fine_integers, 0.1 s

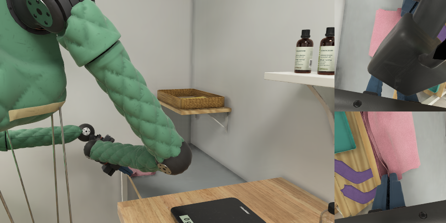R 584 46 821, 69 -34 -64, 53 -36 77, 2. L 623 149 860, 50 -59 -63, -53 36 -77, 20. Base. Camera -360 -895 1360, 78 60 -18, 61 -80 0
58444,4616,82103,20445,11498,6206,193,62263,14932,85989,-11263,23972,-12225,2024,0,0,0

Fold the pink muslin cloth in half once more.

58335,4673,82066,20445,11500,6202,1693,62244,14930,85999,-11263,23972,-12225,2024,-7,-8,0
